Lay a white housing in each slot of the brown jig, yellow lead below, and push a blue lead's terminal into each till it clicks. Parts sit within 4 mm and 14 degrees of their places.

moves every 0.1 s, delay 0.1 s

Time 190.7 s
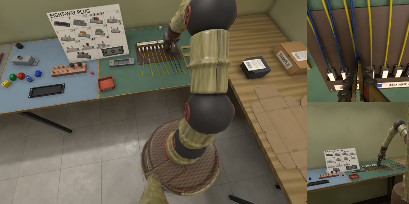C565 R527679440494589546401500486001e533552327

R501498497501500500500
R501498497
hold
R500498497
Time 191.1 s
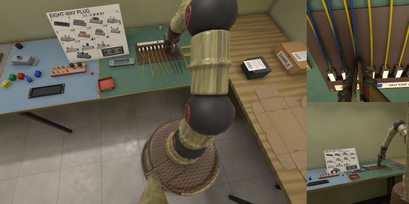C565 R527679439494588546401500486001e533552325

hold
hold
R500498498499500500510
R500498498499500500504
hold
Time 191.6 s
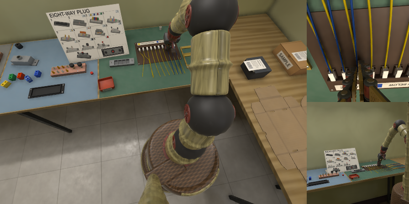C565 R527679438494588546401500486001e533551324

hold
hold
R500499499
R500493499
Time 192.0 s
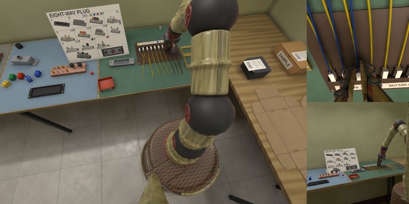C565 R527679438494589546401500486010e533551325

R500484499
R509477499
R525478499501499500500
R541487499
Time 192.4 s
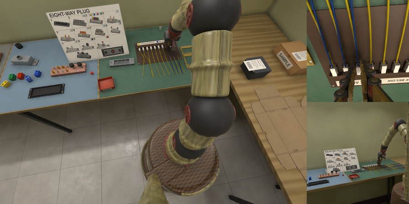C565 R528674438494589546401500486010e534549322

R551497500
R556503501
R557504500500499500500
R555503500
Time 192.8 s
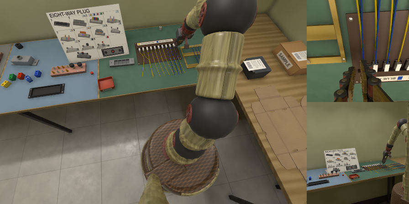C565 R548672438493588546401500485010e541550322

R552503499
R544502499500500499500
R531501499
R517500499
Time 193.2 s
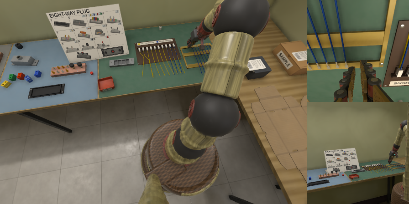C565 R569674438492588546401499483010e550553323

R507498499
hold
hold
hold
